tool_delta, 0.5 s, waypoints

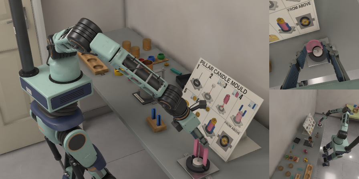R 233 931 1128, 46 86 24, 45 1 -89, 49. Base. Camera 1078, -1 53 85, 100 2 0

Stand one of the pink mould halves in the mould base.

R490500504499500499492 B500500500
